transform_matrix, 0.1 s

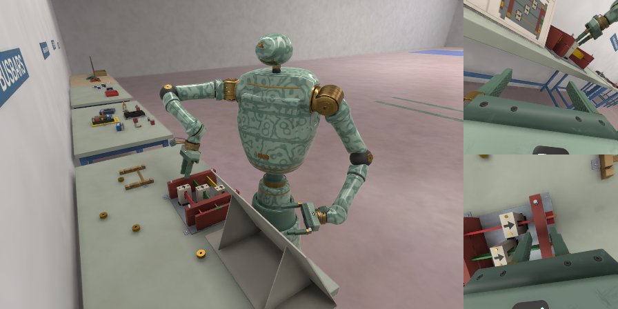R 432 -250 960, 31 -14 -94, -43 -90 0, 37. L 327 206 826, 58 -81 -7, -76 -57 33, 110. Base. Camera 1147 492 1532, -75 -51 -43, -55 83 -2
right matrix: 0.849 -0.429 0.310 0.432 -0.404 -0.903 -0.144 -0.250 0.342 -0.003 -0.940 0.960; gripper: 0.037
left matrix: 0.305 -0.755 0.580 0.327 0.136 -0.568 -0.812 0.206 0.943 0.326 -0.070 0.826; gripper: 0.110
base: 0.000 0.000 0.000

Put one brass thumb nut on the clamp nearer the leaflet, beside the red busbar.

right matrix: 0.863 -0.365 0.351 0.464 -0.338 -0.931 -0.137 -0.250 0.376 -0.001 -0.926 0.988; gripper: 0.052
left matrix: 0.305 -0.755 0.580 0.327 0.137 -0.568 -0.811 0.206 0.942 0.327 -0.070 0.825
